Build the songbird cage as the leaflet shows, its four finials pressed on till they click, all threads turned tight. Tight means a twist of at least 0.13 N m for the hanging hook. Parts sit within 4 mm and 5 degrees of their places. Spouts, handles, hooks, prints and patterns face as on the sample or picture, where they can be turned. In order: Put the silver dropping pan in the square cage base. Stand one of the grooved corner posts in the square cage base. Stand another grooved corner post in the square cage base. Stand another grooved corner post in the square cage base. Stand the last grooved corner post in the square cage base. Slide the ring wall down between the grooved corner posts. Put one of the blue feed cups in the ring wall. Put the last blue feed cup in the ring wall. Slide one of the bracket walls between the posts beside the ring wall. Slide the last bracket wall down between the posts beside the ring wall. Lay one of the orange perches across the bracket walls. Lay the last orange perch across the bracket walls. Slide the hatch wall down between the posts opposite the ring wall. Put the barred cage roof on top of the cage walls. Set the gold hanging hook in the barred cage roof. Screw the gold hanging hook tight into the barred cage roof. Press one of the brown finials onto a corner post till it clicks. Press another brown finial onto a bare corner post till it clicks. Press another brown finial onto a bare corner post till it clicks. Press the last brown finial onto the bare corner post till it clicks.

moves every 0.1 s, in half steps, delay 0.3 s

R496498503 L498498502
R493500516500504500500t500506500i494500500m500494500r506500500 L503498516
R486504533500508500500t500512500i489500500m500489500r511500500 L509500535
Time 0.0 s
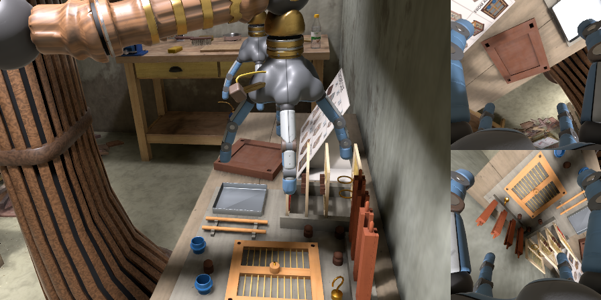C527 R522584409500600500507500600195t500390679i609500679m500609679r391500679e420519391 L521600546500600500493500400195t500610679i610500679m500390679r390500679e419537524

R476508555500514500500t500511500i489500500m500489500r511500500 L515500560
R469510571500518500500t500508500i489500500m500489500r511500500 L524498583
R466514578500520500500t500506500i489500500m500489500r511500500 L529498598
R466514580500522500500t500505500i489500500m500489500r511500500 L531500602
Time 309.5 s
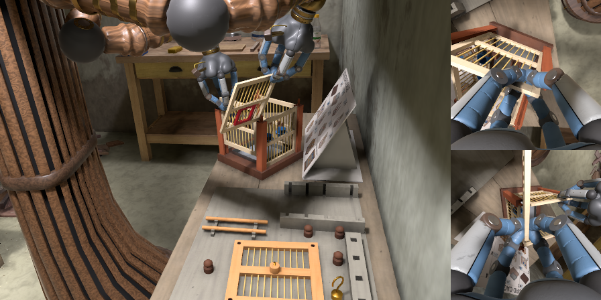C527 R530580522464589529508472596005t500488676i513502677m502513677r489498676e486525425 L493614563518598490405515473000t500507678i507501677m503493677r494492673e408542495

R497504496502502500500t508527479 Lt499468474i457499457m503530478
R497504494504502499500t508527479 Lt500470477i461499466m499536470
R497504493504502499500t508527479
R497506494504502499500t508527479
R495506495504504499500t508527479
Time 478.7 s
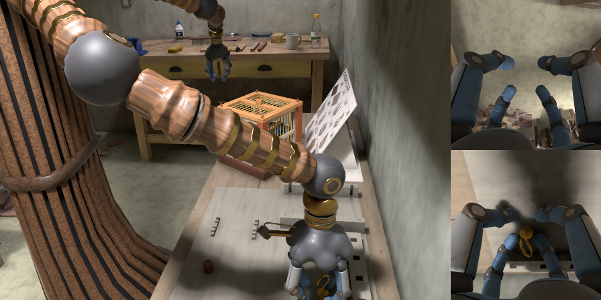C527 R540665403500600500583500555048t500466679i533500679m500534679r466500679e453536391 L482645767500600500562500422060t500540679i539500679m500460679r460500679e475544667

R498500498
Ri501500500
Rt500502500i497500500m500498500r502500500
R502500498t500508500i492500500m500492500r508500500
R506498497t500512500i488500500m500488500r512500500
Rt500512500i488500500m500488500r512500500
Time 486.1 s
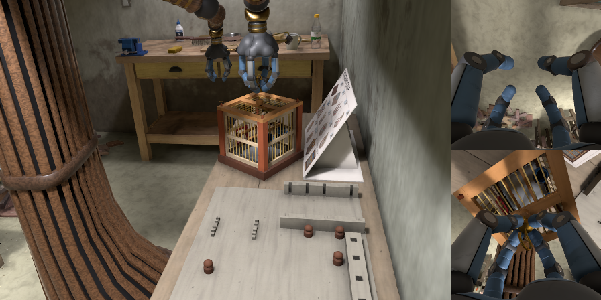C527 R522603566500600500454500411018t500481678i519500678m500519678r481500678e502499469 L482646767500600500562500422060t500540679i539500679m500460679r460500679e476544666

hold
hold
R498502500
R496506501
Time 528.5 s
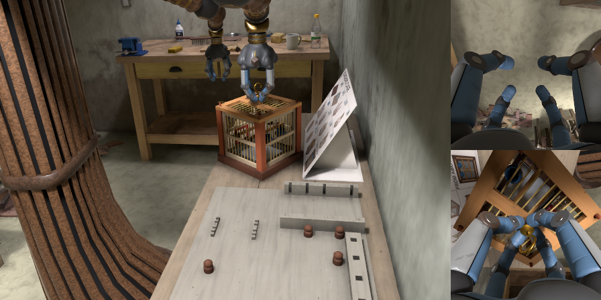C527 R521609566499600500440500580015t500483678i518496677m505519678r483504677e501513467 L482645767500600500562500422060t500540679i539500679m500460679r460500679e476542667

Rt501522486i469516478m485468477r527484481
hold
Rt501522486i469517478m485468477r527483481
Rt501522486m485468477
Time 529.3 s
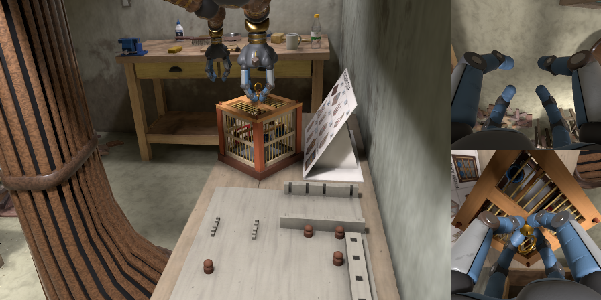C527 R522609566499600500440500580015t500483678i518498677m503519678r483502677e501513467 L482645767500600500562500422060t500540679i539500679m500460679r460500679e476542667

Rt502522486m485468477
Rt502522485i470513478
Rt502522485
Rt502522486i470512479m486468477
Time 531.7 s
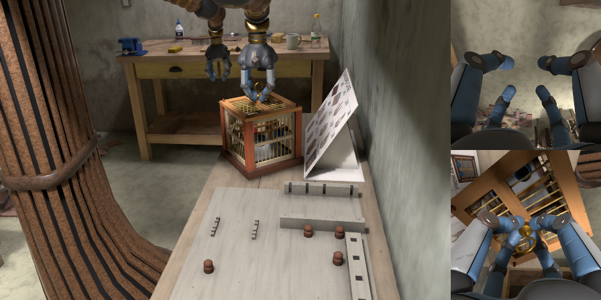C527 R522609566499600500440500580015t500483678i516504677m496518677r481497678e501513467 L482645767500600500562500422060t500540679i539500679m500460679r460500679e476542667

Ri472500481m498468478r530497481
Rt500515491i481500489m498478487r520498489
Rt500504499i495500498m499495498r505499498
Rt500499500i501500500m500501500r499500500
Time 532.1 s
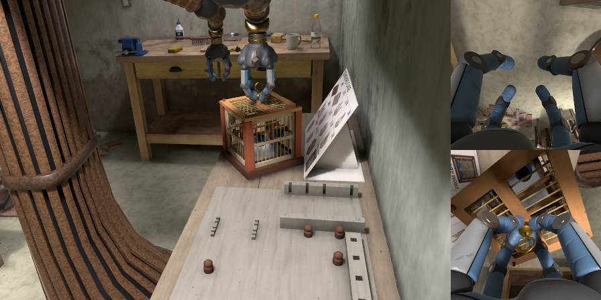C527 R522609566499600500440500580015t500483678i516503677m496518677r481497678e501513467 L482645767500600500562500422060t500540679i539500679m500460679r460500679e476542667

Rt500499499i501500499
Rt500499499i501500499m500501499r499500499
Rt500498499i502500499m500502499r498500499
Rt500493500i507499500m501507500r493500500
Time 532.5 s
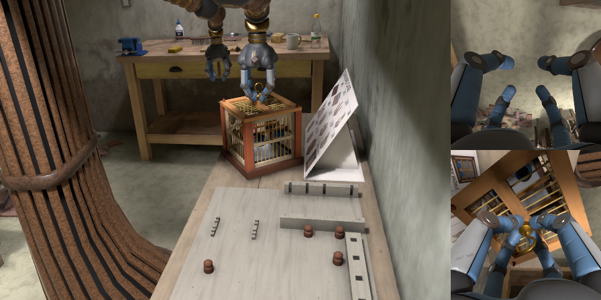C527 R522609566499600500441500581021t500480678i519503677m496521678r479498678e501513467 L482645767500600500562500422060t500540679i539500679m500460679r460500679e476542667

Rt500488501i512498501m502512501r489501501
Rm503509501r491502501
Ri507498502r495502501
Ri503499501
hold
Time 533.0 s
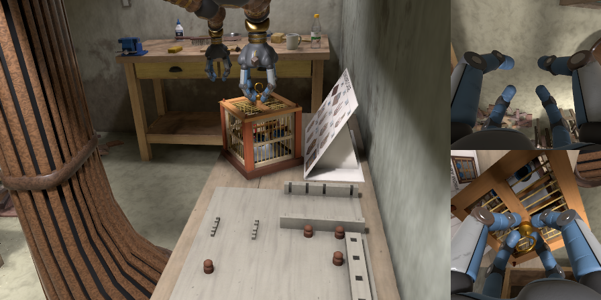C527 R522609566499600500441500581041t500470679i529502678m498530678r470498678e501513467 L482645767500600500562500422060t500540679i539500679m500460679r460500679e476542667

hold
Ri500499500m501500500
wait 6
R498500498
hold
hold
hold
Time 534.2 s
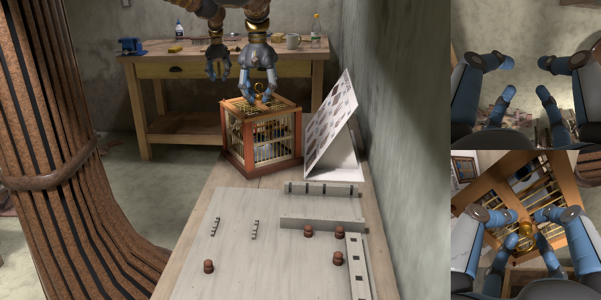C527 R522609566499600500441500581044t500468679i532500679m500532679r468500679e501513467 L482645767500600500562500422060t500540679i539500679m500460679r460500679e476542667

R498476498t500497500i503500500m500503500r497500500 L497498474498498498500t500496500i496500500m500504500r504500500
R498448498e502472500 L497498450494496499500t500490500i491500500m500509500r509500500
R497422496t500498500e504452497 L496498425490494500500t500488500i488500500m500512500r512500500
R498410490500502500500e502450491 L495500409486492499500t500487500i488500500m500512500r512500500
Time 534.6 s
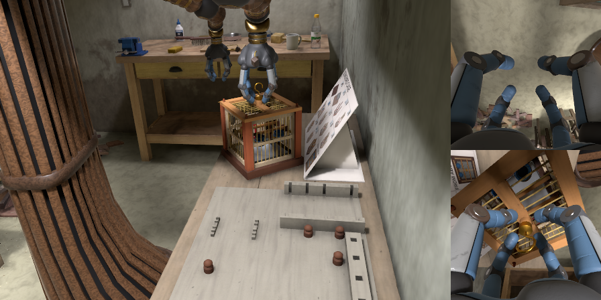C527 R522606567499600500441500581047t500466679i533500679m500533679r467500679e501512467 L482645763500600499563499422056t500538679i538500679m500462679r462500679e477543665

R504428458500514498500e497464464 L493502400486490499500t500487500i487500500m500513500r512500500
R514458422500526498500 L495500397484490499500t500487500i487500500m500513500r513500500
R518492401500532498500e485492421 L494502393484490499500t500494499i492500499m500511499r512500499e531502447
R519516395500534498500e481502420 L495502395483490497500t500495499i493500499m500507499r507500499e527498450
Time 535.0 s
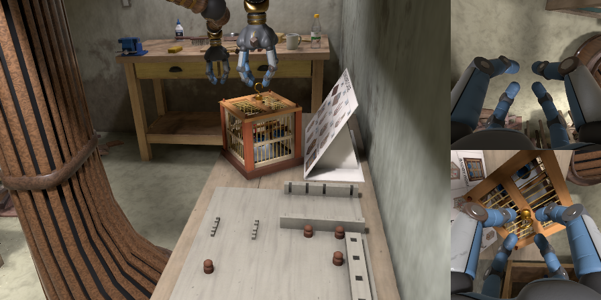C527 R522591563500600500445500583049t500465679i535500679m500535679r465500679e501502462 L481645747502600491567492426028t500523679i525500679m500475679r475500679e485543653

R520534399500534498500e478514425 L497502397483492497500t500496498i495500497m500505497r505500497e524500453
R518542403500532498500e477522429 L495502399482492499500t500489494i485500491m500514491r513500491e521500451
R516546403499532496500e473524432 L495504397482490499500t500499500i497500499m500503499r503500499e521498451
R516546403499532496500e471522432 L495504397484490499500t500499500i496500499m500504499r504500499e521496451
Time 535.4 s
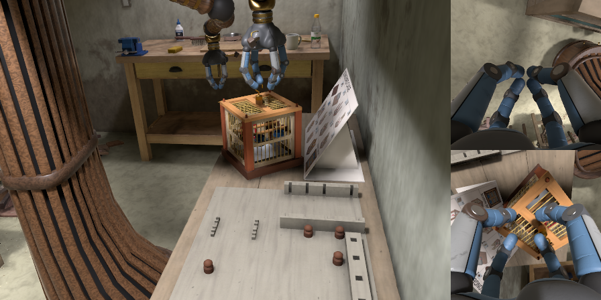C527 R528594539502600500470501595049t500465679i535500679m500535679r465500679e497501443 L481646721505598479572482433007t500513678i514500677m500487677r487500677e492543640

R516546401499532496500e469524435 L495502395484490499500t500501500i499500500m500501500r501500500e519496450
R518544401501532496500e466526437 L495502395481490497500t500501501i501500502m500498502r499500502e515496452
R518544401501532496500e464526440 L495502397481492497500t500499500i499500500m500501500r501500500e514494455
R518544401501532496500e463526444 L495504397484492499500i498500499m500502499r502500499e514496453
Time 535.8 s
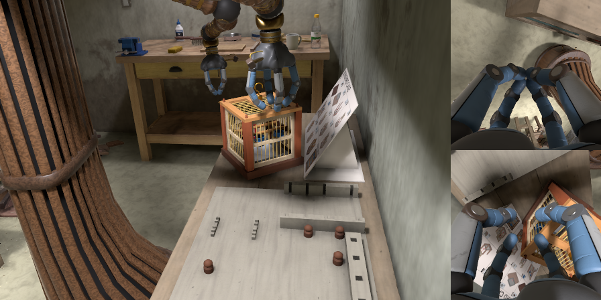C527 R531603520504600499491501600049t500465679i535500679m500535679r465500679e490506427 L480647701508595470576475440005t500513678i512500677m500488677r488500677e497542628

R518546403501532496500e462526448 L497504397484490499500t500500501i501500500m500499500r499500500e515492450
R518546403501532496500e463526452 L495502397483490497500t500501501i501500501m500499501r499500501e514488455
R516546401501532496500e461528454 L495502397483492497500m500499501
R516544401501532496500e459530457 L495504397484492499500
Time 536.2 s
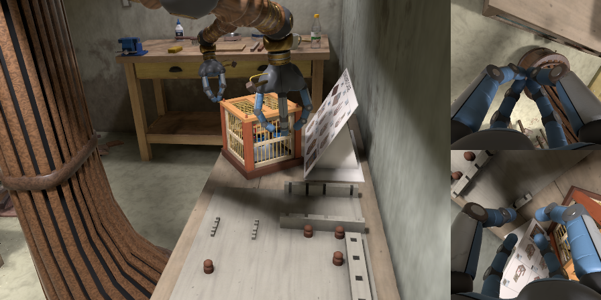C527 R536614499507600499516500599049t500465679i535500679m500535679r465500679e482511413 L480648679512591460579467449006t500513679i513500678m500487678r487500678e501541617

R518544403501532496500e460530461 L495504397484490499500
R518544403501532496500e463528466 L495502397483490497500
R518546403501532496500e464530470 L495502397483492497500
R516546403501532496500e462534472 L495504399483492497500
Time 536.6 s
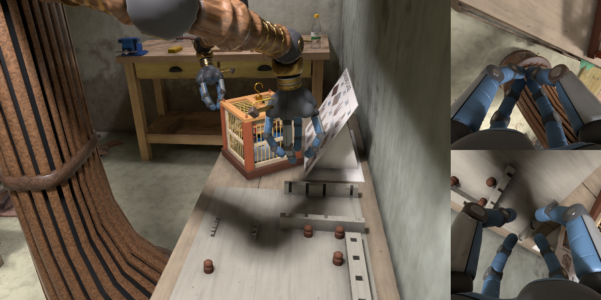C527 R541625475509600498542498591049t500465679i535500679m500535679r465500679e472517403 L479649653517585450582460460008t500514679i514500679m500486679r486500679e503539607

R517544405503532495500e465532476 L495504399483490497500
R517544405503532495500e466534480 L495504399484490499500
R519544405503532495500e471534485 L496504401484492499500
R517544405501532496500e474534491 L498508403484492499500
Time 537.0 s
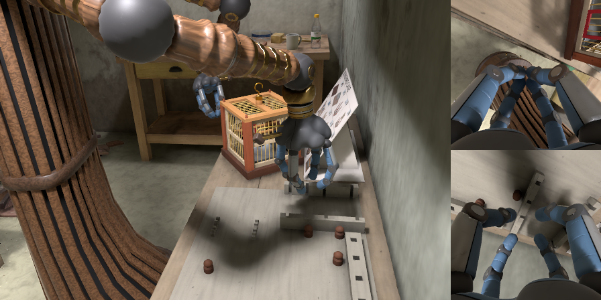C527 R545636454511599498563495578049t500465679i535500679m500535679r465500679e463523396 L479650630523579443584454471008t500514679i514500679m500486679r486500679e504536598

R516542412501532496500e477534494 L503514410487494498500
R514540422501528496500e484532499 L508522421491496498500
R509538450501518496500e493528505 L512528435494498499500
R504532477 L516532446e490512455
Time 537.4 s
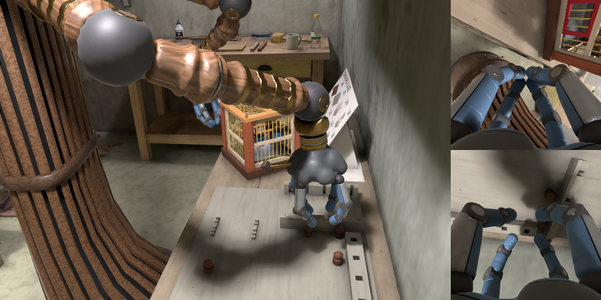C527 R549645436512599497578492563049t500465679i535500679m500535679r465500679e456530392 L479651611527573437585451480008t500514679i514500679m500486679r486500679e505534590

R501518496500502498500 L517534452e479530431
L518534454e470538418
L515530461e470534428
L511522471e474528446
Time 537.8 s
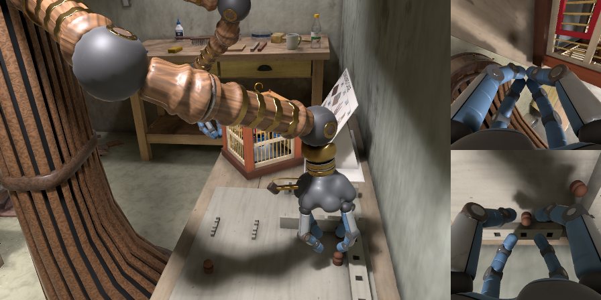C527 R551652428514599498583490556049t500465679i535500679m500535679r465500679e455535393 L483658598527571435585450482008t500514679i514500679m500486679r486500679e502538579

L505512485500498498500e484516470
hold
hold
hold
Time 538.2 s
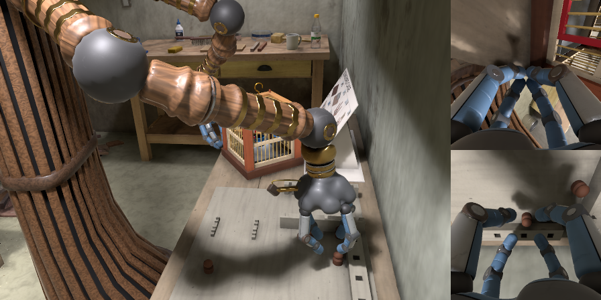C527 R551652428514599497583490555049t500465679i535500679m500535679r465500679e455535393 L486663591528571435585450482008t500514679i514500679m500486679r486500679e497544567

hold
hold
R496498503 L499500504
R497496505 L499502506
R499496504
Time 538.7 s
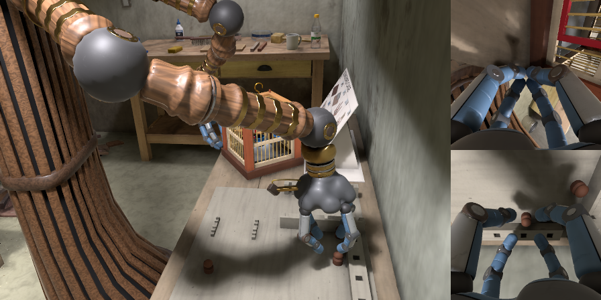C527 R551652428514599497583490556049t500465679i535500679m500535679r465500679e455535393 L486663591528571435585450482008t500514679i514500679m500486679r486500679e497544567

hold
R498498502
hold
L498500500
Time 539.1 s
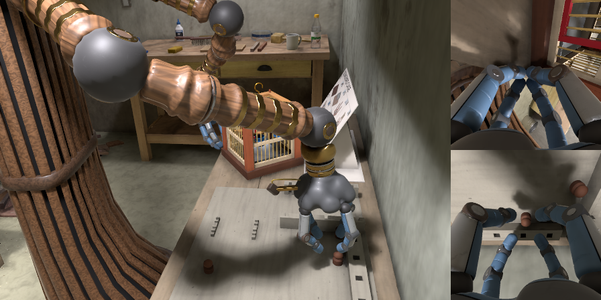C527 R551652428514599497583490556049t500465679i535500679m500535679r465500679e455535393 L486664592528571435585450482008t500514679i514500679m500486679r486500679e497544568

L499500496
L502502491e495502485
L502502491e492502481
L502502491e493502483
L502502491e495500485
L500502492e493504485
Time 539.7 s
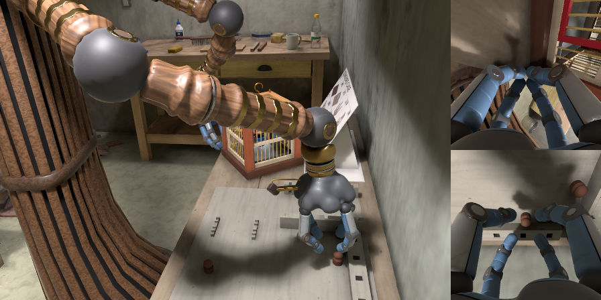C527 R551652428514599497583490556049t500465679i535500679m500535679r465500679e455535393 L486664590528571435585450482008t500514679i514500679m500486679r486500679e496544565

L499500492e492502481
L495500493e490504479
L494500491e490506479
L494498489e490506479
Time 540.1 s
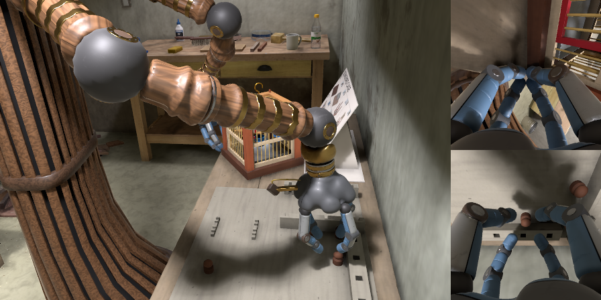C527 R551652428514599497583490556049t500465679i535500679m500535679r465500679e455535393 L487664588528571435585450482008t500513679i514500679m500486679r486500679e494545562

L494498489t500501500e488506478
L494498489e488504478
L494500489e488506480
L494500489t500502501e486508478
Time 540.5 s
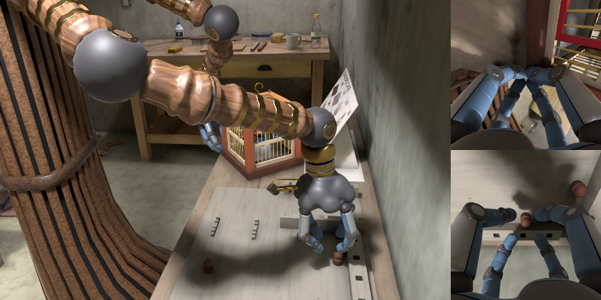C527 R551652428514599497582490556049t500465679i535500679m500535679r465500679e455535393 L486664586528571435585450482007t500513679i514500679m500486679r486500679e492547557

L494500489e486506478
L493500487t500503501e486506478
L495500487e486506478
L495500487t500503502e486506478
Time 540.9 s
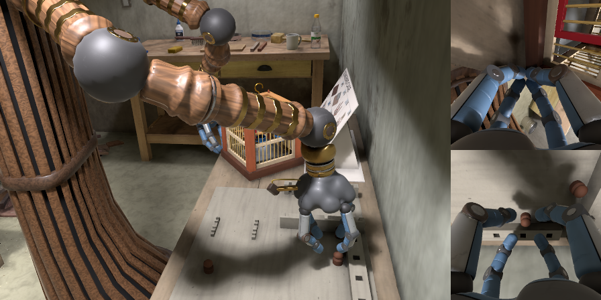C527 R551652428514599497583490556049t500465679i535500679m500535679r465500679e455535393 L485664584528571436585450482007t500512678i514500679m500486679r486500679e489548553

L496498489e484506479
L496498489t500504502e483506477
L495500487t500504502e483506477
L493500487e484508479
